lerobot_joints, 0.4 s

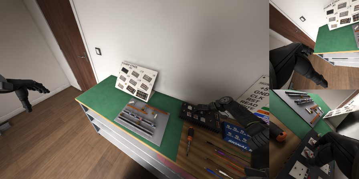R joints 33 64 -38 48 113 -71 -90, 464 -532 69, 0 1 -100, 59 81 1, 19, tips 12 18 105, 13 61 105, 5 37 62, -9 34 55, -19 34 49. L joints 156 84 -129 127 86 -80 42, 425 331 403, 0 0 -100, -100 0 0, 81, tips 13 10 103, 18 -89 104, 3 -90 105, -11 -90 102, -24 -88 86. Torso joints 835. Base. Camera 137 -12 662, 75 -10 -65, -13 -99 0
{"right_j1.pos": 33.2, "right_j2.pos": 64.0, "right_j3.pos": -37.6, "right_j4.pos": 48.5, "right_j5.pos": 113.5, "right_j6.pos": -70.6, "right_j7.pos": -89.9, "right_grip.pos": 23, "right_thumb_x.pos": 12.4, "right_thumb_y.pos": 17.5, "right_thumb_z.pos": 104.9, "right_index_x.pos": 12.8, "right_index_y.pos": 61.0, "right_index_z.pos": 105.5, "right_middle_x.pos": 5.2, "right_middle_y.pos": 36.5, "right_middle_z.pos": 61.9, "right_ring_x.pos": -8.7, "right_ring_y.pos": 33.7, "right_ring_z.pos": 55.2, "right_little_x.pos": -18.6, "right_little_y.pos": 34.1, "right_little_z.pos": 48.9, "left_j1.pos": 155.8, "left_j2.pos": 84.4, "left_j3.pos": -129.2, "left_j4.pos": 126.9, "left_j5.pos": 85.8, "left_j6.pos": -80.0, "left_j7.pos": 41.9, "left_grip.pos": 100, "left_thumb_x.pos": 12.6, "left_thumb_y.pos": 10.4, "left_thumb_z.pos": 103.3, "left_index_x.pos": 17.7, "left_index_y.pos": -89.0, "left_index_z.pos": 104.3, "left_middle_x.pos": 3.3, "left_middle_y.pos": -89.5, "left_middle_z.pos": 105.3, "left_ring_x.pos": -10.5, "left_ring_y.pos": -90.1, "left_ring_z.pos": 102.1, "left_little_x.pos": -23.7, "left_little_y.pos": -87.9, "left_little_z.pos": 85.7, "t1.pos": 834.8, "forward.pos": 0.0, "left.pos": 0.0, "turn_left.pos": 0.0}

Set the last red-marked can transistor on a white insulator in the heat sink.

{"right_j1.pos": 30.0, "right_j2.pos": 69.2, "right_j3.pos": -36.9, "right_j4.pos": 64.5, "right_j5.pos": 113.4, "right_j6.pos": -67.3, "right_j7.pos": -79.9, "right_grip.pos": 24, "right_thumb_x.pos": 12.6, "right_thumb_y.pos": 17.4, "right_thumb_z.pos": 104.9, "right_index_x.pos": 12.7, "right_index_y.pos": 60.7, "right_index_z.pos": 105.4, "right_middle_x.pos": 5.3, "right_middle_y.pos": 36.5, "right_middle_z.pos": 61.7, "right_ring_x.pos": -8.7, "right_ring_y.pos": 33.7, "right_ring_z.pos": 55.4, "right_little_x.pos": -18.0, "right_little_y.pos": 33.4, "right_little_z.pos": 50.1, "left_j1.pos": 155.8, "left_j2.pos": 84.4, "left_j3.pos": -129.2, "left_j4.pos": 126.9, "left_j5.pos": 85.8, "left_j6.pos": -80.0, "left_j7.pos": 41.9, "left_grip.pos": 100, "left_thumb_x.pos": 12.6, "left_thumb_y.pos": 10.4, "left_thumb_z.pos": 103.3, "left_index_x.pos": 17.7, "left_index_y.pos": -89.0, "left_index_z.pos": 104.3, "left_middle_x.pos": 3.3, "left_middle_y.pos": -89.5, "left_middle_z.pos": 105.3, "left_ring_x.pos": -10.5, "left_ring_y.pos": -90.1, "left_ring_z.pos": 102.1, "left_little_x.pos": -23.7, "left_little_y.pos": -87.9, "left_little_z.pos": 85.7, "t1.pos": 834.8, "forward.pos": 0.1, "left.pos": 0.1, "turn_left.pos": 0.0}
